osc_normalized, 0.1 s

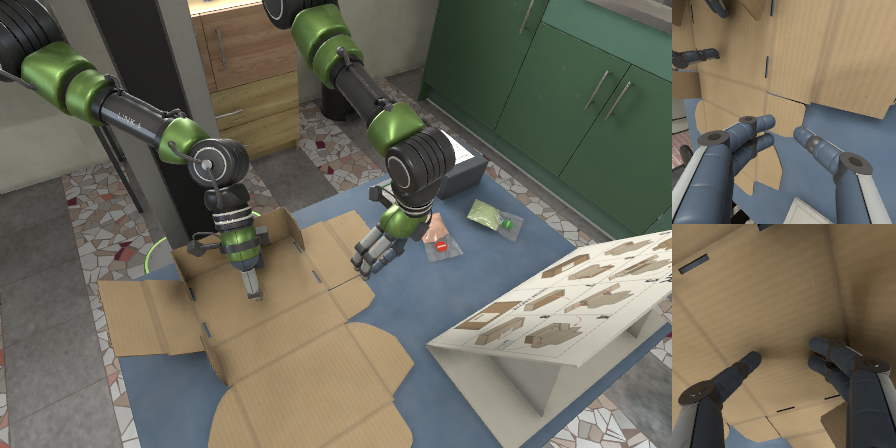R 460 6 25, 3 7 -100, -95 31 0, 51, tips 0 -34 146, 12 35 147, -12 33 147. L 566 189 59, 1 -52 -85, -5 85 -52, 20, tips 0 19 146, 12 -18 146, -12 -18 147. Base. Camera 852 -83 640, -53 36 -77, 53 85 3

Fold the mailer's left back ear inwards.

[-0.002, 0.003, -0.029, 0.000, 0.000, 0.000, 0.19, 0.000, 0.000, 0.000, 0.000, 0.000, 0.000, 0.000, 0.000, 0.000, 0.009, 0.001, 0.003, 0.000, 0.000, 0.000, 0.67, 0.000, 0.000, 0.000, 0.000, 0.000, 0.000, 0.000, 0.000, 0.000, 0.000, 0.000, 0.000]
